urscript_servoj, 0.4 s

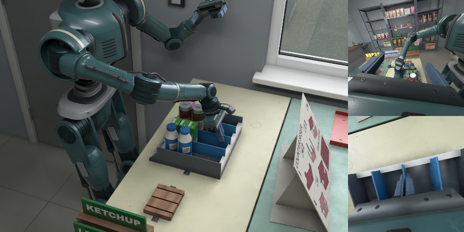R joints 83 6 -114 73 -111 58 79, 547 0 70, 34 0 -94, 0 -100 0, 3. L joints 26 36 20 107 -56 96 -61, 389 249 433, 6 -100 -7, -93 -3 -36, 110. Torso joints 485. Base. Camera 881 -1291 1152, -31 74 -59, 93 37 -1
servoj([1.4549, 0.1074, -1.9928, 1.2750, -1.9359, 1.0205, 1.3712]) # right
rq_move(249) # right
servoj([0.4598, 0.6223, 0.3412, 1.8593, -0.9723, 1.6792, -1.0577]) # left
rq_move(0) # left
set_torso([0.485])
set_base([0.000, 0.000, 0.0000])

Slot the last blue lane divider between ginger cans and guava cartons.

servoj([1.4501, 0.1053, -1.9944, 1.2698, -1.9383, 1.0173, 1.3706]) # right
rq_move(225) # right
